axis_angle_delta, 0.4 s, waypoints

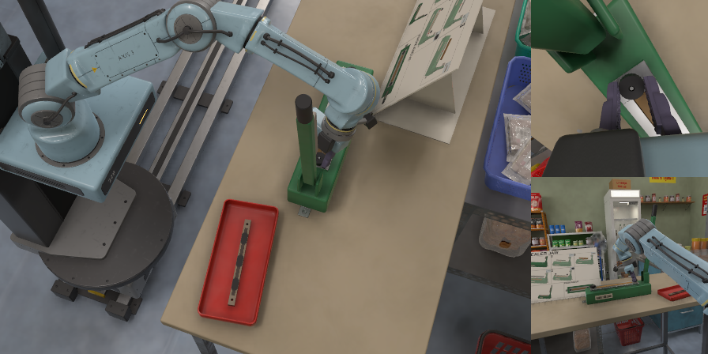R 673 67 91, -15 -31 -94, -91 41 1, 27. Base. Camera 823 -599 1329, -18 42 -89, 94 34 -3

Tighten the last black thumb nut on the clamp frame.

position: -0.5 -1.0 -0.1; rotation: 0.00 0.00 -1.00 45.8; gripper: 2.1
base: 0.0 0.0 0.0
